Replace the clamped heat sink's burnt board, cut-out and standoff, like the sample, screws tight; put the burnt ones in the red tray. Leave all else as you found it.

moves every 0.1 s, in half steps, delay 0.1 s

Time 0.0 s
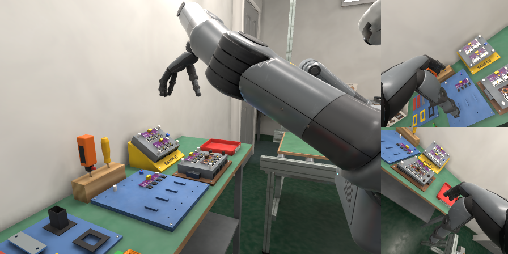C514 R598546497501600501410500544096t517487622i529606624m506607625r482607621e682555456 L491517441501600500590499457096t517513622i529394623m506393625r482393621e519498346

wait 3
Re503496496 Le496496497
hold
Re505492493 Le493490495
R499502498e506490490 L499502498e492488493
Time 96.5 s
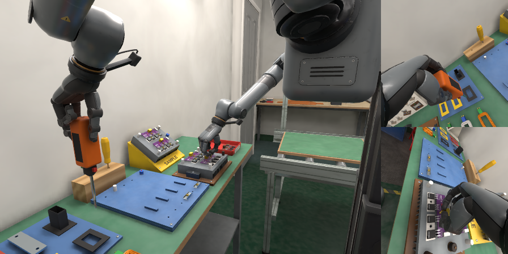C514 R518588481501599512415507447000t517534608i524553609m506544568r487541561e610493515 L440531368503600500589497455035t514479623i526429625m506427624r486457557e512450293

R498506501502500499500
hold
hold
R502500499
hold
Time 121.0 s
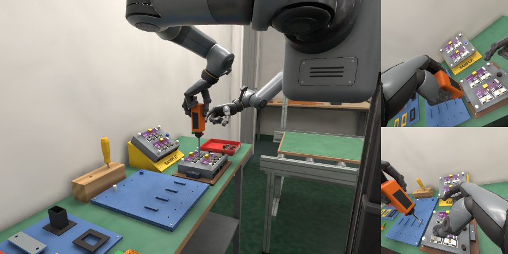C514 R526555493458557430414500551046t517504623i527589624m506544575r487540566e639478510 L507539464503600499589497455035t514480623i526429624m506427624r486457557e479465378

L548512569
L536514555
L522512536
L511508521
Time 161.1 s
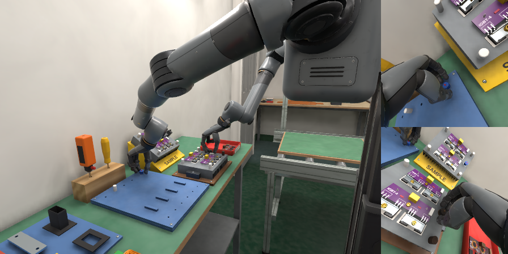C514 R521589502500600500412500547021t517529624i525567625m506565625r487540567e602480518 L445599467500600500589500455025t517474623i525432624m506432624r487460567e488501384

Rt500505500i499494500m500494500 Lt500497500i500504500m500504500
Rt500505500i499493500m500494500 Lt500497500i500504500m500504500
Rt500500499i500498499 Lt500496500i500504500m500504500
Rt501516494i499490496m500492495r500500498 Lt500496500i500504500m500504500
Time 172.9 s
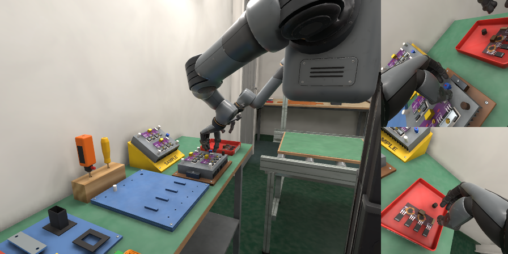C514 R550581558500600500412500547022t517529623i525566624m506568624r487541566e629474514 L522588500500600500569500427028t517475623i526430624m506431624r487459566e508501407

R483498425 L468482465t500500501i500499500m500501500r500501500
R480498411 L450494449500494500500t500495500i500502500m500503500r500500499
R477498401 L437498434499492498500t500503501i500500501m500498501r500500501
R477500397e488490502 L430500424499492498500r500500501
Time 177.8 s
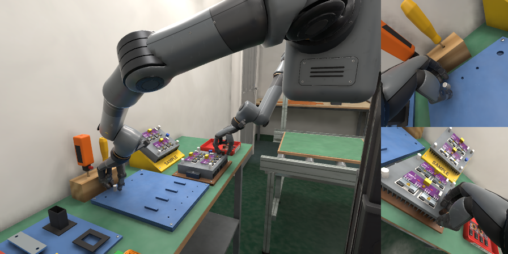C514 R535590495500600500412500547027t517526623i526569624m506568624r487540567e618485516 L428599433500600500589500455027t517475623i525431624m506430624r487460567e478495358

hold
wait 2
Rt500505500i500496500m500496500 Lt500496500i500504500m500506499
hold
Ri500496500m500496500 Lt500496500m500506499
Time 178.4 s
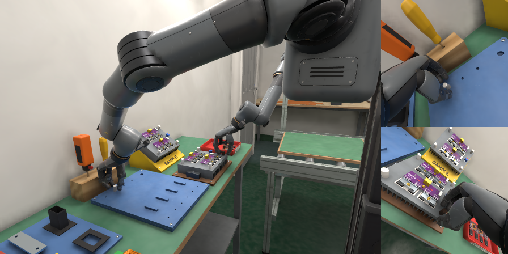C514 R535590495500600500412500547025t517526623i525568624m506567624r487540567e618485516 L427599433500600500589500455025t517474623i525432624m506431625r487460567e478495358

Rt500503500i500496500m500496500 Lt500497500i500504500m500505500
Rt500503500i500496500m500496500 Lt500497500m500504500
Rt500503500i500496500m500496500 Lt500497500i500504500m500504500
Rt500503500i500496500m500496500 Lt500496500i500504500m500505500
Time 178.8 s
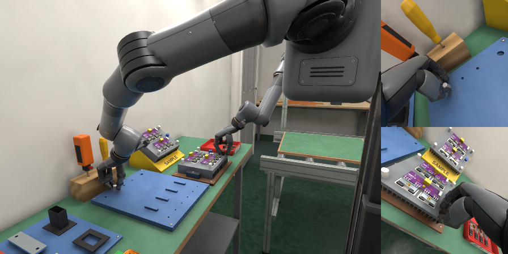C514 R535590495500600500412500547014t517532623i525562624m506562624r487540567e618485516 L428599433500600500589500455015t517469623i525437624m506439624r487460567e478495358

Rt500503500i500496500m500496500 Li500504500
Rt500504500i500496500m500496500 Lt500496500i500504500m500505500
Rt500502500i500501500m500496500 Lt500498500i500504500m500505500
Rt500499500i500501500m500495500 Lt500501500i500505500m500499500
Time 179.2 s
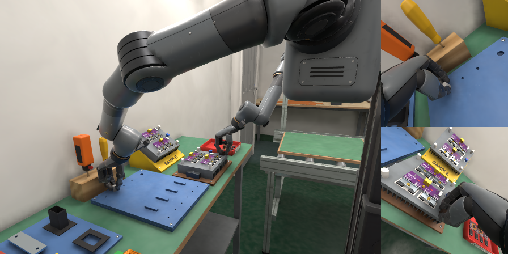C514 R535590495500600500412500547007t517535624i525559625m506557624r487540567e618485516 L428599433500600500589500455007t517466624i525442624m506444625r487460567e478495358

Rt501515495i499491497m500494497r500500499 Lt500496499i500501500m500502499
Rt503528488i499484494m500489493r500500497 L500500500t501489497i500502499m500504498r500500498
Rt503526489i499486495 Lt501487496i500503498m500506497r500500497
R499494498t504528487i499485494m500490494r500500497 L500496500r500500497
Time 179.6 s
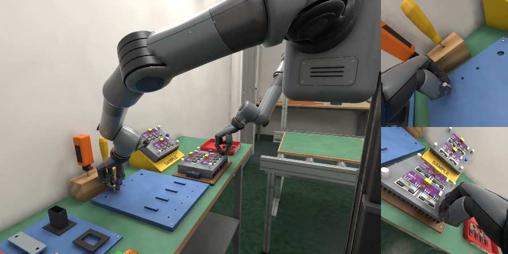C514 R536590495500600500412500547002t517537623i524558624m506553624r487540566e618485516 L428599433500600500589500455005t517466624i524443625m506445625r487460566e478495358

R497488499r500500497 L500488500i500505498m500506497r500500497
R497476499t505528486i499483493m500489494r500500497 L500478500r500500497
R497462499t505532483i498480491m500488493r500500497 L500468500r500500497
R502468499t505530484r500500497 L501470497
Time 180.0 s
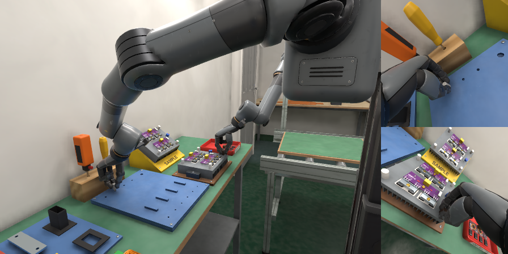C514 R535588495500600500412500547000t517539622i525559625m506552623r487540562e619483516 L428596434500600500589500455004t517464623i524443624m506445624r487460562e477494357

Rt504525488i499482492m500491495 Lr500500497
Rr500501498 L500498500
R499502503r500501498
Li500506498r500499499
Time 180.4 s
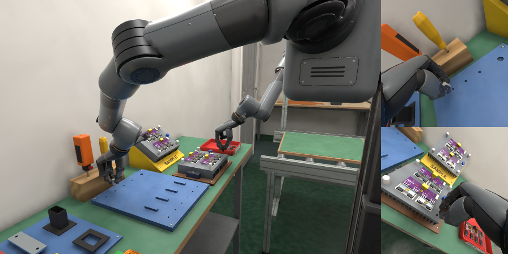C514 R535583495500600500412500547000t517539622i525559625m506552623r487540559e620481516 L428592433500600500589500455004t517464623i524443624m506445624r487460559e477491356

R500494500t503520492i499486495m500494497r500501499 L500494500
R501486502t503516494i499487495m500496498 L502486499500502500500
R500482516t502513495i499489496m500497499r500502499 L507470501r500499499
R496486536t502512496m500498499 L514454506500504500500
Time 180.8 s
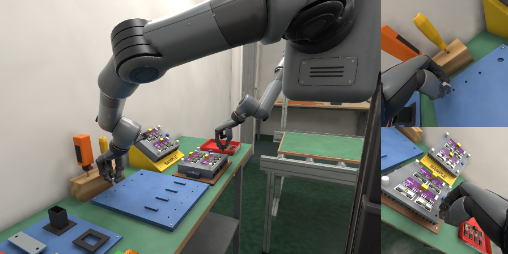C514 R535582495500600500412500547001t517539622i525559625m506552623r487542557e621480516 L428591433500600500589500455004t517464623i524443624m506445624r487459558e476491355

R493492558t502511496m500499499 L534450516500506500500
R490496583t502510497i499490497 L560462527499508498500
R489498599t501509497m500499500 L579476537499508498500
R489500608t501510497e496484502 L593490543500508500500r500499500
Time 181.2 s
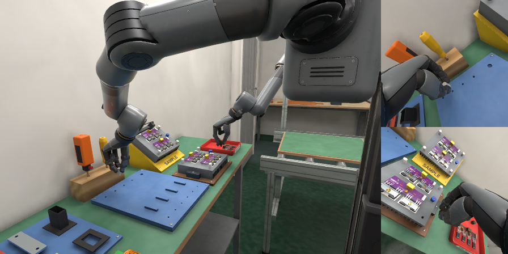C514 R534580507500600500412500547002t517538623i525559625m506553623r486543556e622476516 L435582437500600500587500451004t517464623i524443624m506445624r487458557e475485352

R489500610t501510497e488486504 L600498547500508500500
R488500609t501511496i499490496 L600502547500508500500
R487506604t502513496i499489496m500498499 L597500546500508500500
R489512599t502513495 L600500547499508498500
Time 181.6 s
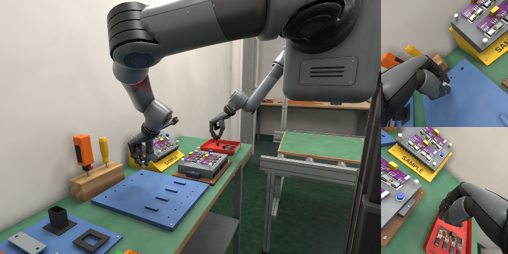C514 R532580530500600500412500547002t517538623i525559625m506553623r486543556e620473516 L456581446500600500584500446004t517464623i524443624m506445624r486457557e475485357

R490524580 L601500548499508498500
R493540556 L600500551498508501500
R498546530 L596500553498508501500
R500534513 L594500554500510500500
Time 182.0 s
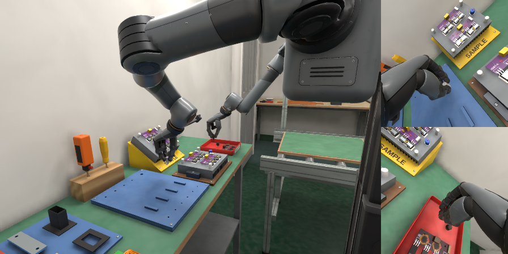C514 R530586548500600500412501547002t517538623i525559625m506553623r486543556e615479517 L477581456500600500581500441004t517464623i524443624m506445624r486457557e477488366

R500518504t501510497i499490496m500499500 L594500557500508500500
Rt501507498i499491497m500501501 L595500558500508500500e531528563
R502502499 L595500558502508499500
Rm500501500 L593500559502508499500
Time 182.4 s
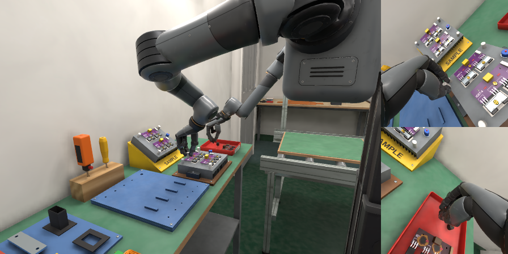C514 R530591550500600500412500547002t517537623i525559625m506553624r486543556e614484517 L498581469500600499577500436004t517464623i524443624m506445624r486457557e483493380

L591498560500508500500
L591498560500508500500
L590500559500508500500
L586500554500508500500
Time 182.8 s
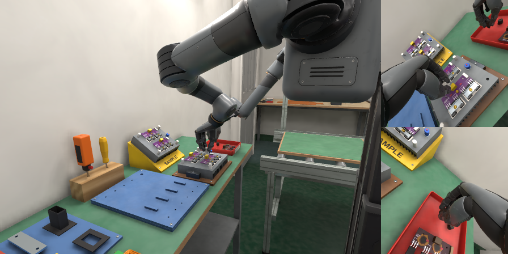C514 R530591550500600500412500547003t517537623i525559625m506554623r486543556e614484517 L518581482500600500573500432004t517464623i524443624m506445624r486457557e493497394

L575506546500508500500
L555514534502506499500t500488496m500507497e546520532
L534520521502504499500t500490497m500506497e534522516
L515522510
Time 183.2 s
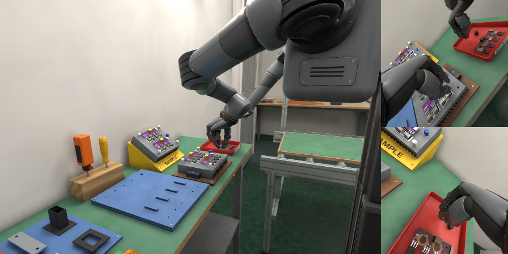C514 R530591550500600500412500547003t517537623i525559625m506554623r486543556e614484517 L534582492500600499569499428004t517464623i524443624m506445624r486457557e504500405

L504516503503502501500
L502508499m500506498
hold
hold
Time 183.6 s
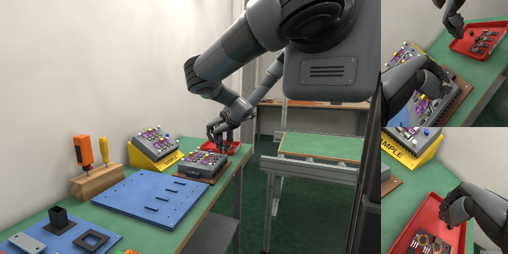C514 R530591550500600500412500547003t517537623i525559625m506554623r486543556e614484517 L536586493500600500568500427004t517464623i524444624m506445625r486457557e507502406

hold
hold
R497510499 L496508500
R497520499 L496516500e506518494
